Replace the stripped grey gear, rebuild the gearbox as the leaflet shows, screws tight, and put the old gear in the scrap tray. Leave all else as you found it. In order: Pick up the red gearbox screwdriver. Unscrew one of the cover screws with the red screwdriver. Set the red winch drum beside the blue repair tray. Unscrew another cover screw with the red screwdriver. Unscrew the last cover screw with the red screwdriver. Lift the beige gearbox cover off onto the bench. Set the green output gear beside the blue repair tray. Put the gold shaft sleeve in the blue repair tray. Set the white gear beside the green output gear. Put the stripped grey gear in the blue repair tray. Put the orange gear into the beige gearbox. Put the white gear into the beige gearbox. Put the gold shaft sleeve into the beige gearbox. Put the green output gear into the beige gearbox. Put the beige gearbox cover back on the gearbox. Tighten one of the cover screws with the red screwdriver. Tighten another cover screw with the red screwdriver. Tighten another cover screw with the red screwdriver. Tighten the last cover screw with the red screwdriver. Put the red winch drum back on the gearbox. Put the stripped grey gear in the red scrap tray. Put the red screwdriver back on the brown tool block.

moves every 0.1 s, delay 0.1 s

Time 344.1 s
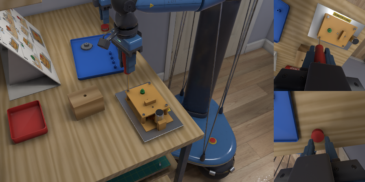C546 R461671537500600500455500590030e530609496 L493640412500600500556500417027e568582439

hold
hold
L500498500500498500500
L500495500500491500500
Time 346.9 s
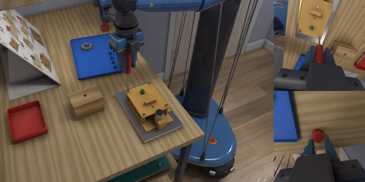C546 R461671537500600500455500590030e530609496 L493640412500600500421500439027e568582440

L500502500500511500500
L500502500500519500500
L500502500500534500500
L500502500500548500500
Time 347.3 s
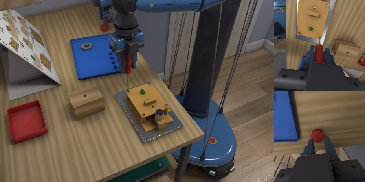C546 R461671537500600500455500590030e530609496 L493640412500600500410500457027e568582439

L500502500500555500500
L501502500500556500500
L501502500500556500500
L500502500500556500500
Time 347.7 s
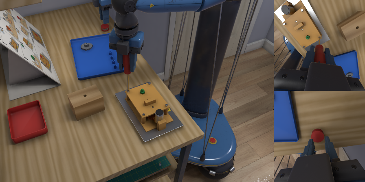C546 R461671537500600500455500590030e530609496 L493640412500600500407500537027e568582440

L500502500500556500500
L500502500500556500500
L500502500500556500500
L500502500500555500500
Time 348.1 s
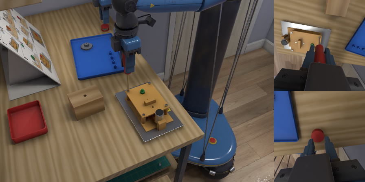C546 R461671537500600500455500590030e530609496 L493640412500600500466500594027e568582440

L500502500500556500500
L500502500500556500500
L500502500500556500500
L500502500500556500500
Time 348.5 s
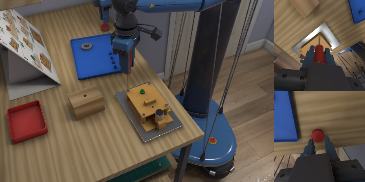C546 R461671537500600500455500590030e530609496 L493640412500600500548500588027e568582439

L500502500500555500500
L500502500500555500500
L500502500500556500500
L500502500500556500500
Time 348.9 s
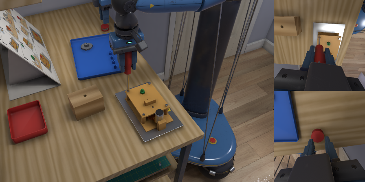C546 R461671537500600500455500590030e530609496 L493640412500600500597500523027e568582439

L500502500500556500500
L500502500500556500500
L500502500500556500500
L500502500500552500500
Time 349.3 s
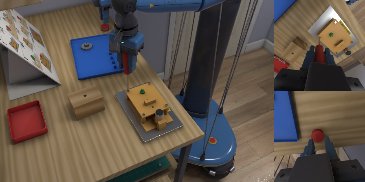C546 R461671537500600500455500590030e530609496 L493640412500600500581500442027e568582439

L500502500500532500500
L500502500500511500500
hold
hold
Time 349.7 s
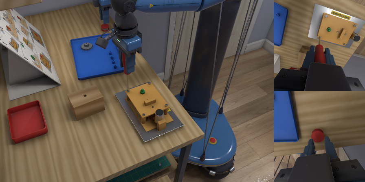C546 R461671537500600500455500590030e530609496 L493640412500600500553500415027e568582439

L501498500500498501500
L501495500500491501500
L500495500500472500500
L500497500500453500500
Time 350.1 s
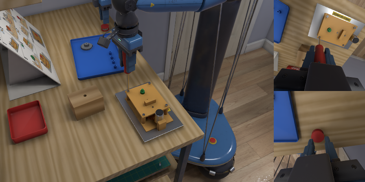C546 R461671537500600500455500590030e530609496 L493639412500600500563500423027e568583440

L500499500500446500500
L501499500501444500500
L500499500500444500500
L500500500500443500500
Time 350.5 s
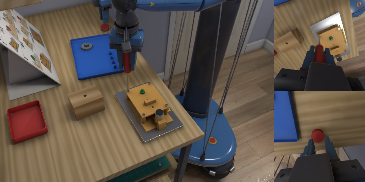C546 R461671537500600500455500590030e530609496 L493639412500600500600500495027e568582439

L500500500500443500500
L501499500500444500500
L501499500500444500500
L501500501500443500500
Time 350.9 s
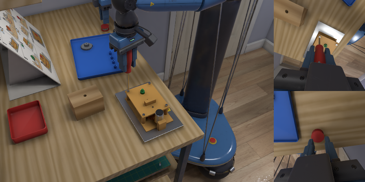C546 R461671537500600500455500590030e530609496 L493639412500600500568500573027e568582439

L500500501501443500500
L500499500501444500500
L500499500500444500500
L500500500500444500500
